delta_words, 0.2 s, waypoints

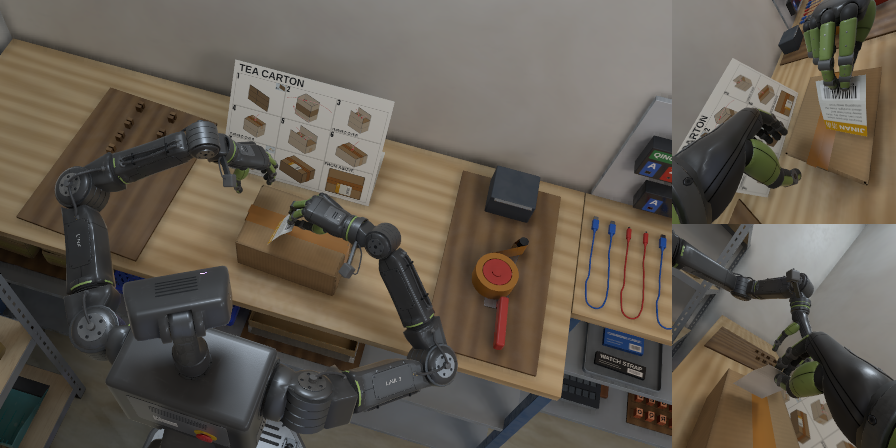R 1 1364 835, -58 74 33, -65 -67 37, 0, tips 15 40 124, 24 52 125, 6 53 125, -10 42 56, -22 41 51. L -98 1368 935, -1 100 -1, -90 -1 -43, 57, tips 15 -10 125, 21 -83 126, 4 -82 126, -12 -82 121, -27 -81 109. Base. Camera 1582, 6 85 52, 100 -7 0

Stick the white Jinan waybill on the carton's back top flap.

R left 10 down 12 away 3 tipaway 0t501507498i499496498m500497499r500500500l500500500 L right 10 down 9 near 21 ccw 12 tipright 1 close 15t500491500i500511500m500512500r500512500l499510500 B500500500
